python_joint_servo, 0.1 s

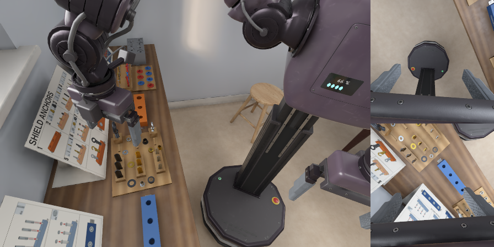R joints -4 127 -6 108 -68 31 113, 391 -470 381, 0 0 -100, 0 100 0, 110. L joints 153 -1 -131 115 -27 43 -153, 375 -19 385, 0 0 -100, 0 -100 0, 110. Torso joints 822. Base. Camera 593 -226 730, -63 -22 -75, -39 92 5
right.servo_j([-0.062, 2.209, -0.113, 1.877, -1.181, 0.548, 1.970])
right.gripper.move(0.110)
left.servo_j([2.669, -0.016, -2.289, 2.007, -0.471, 0.742, -2.674])
left.gripper.move(0.110)
torso.move(0.822)
base.move(0.000, 0.000, 0.000)

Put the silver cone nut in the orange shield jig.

right.servo_j([-0.082, 2.122, -0.174, 1.919, -1.125, 0.426, 1.991])
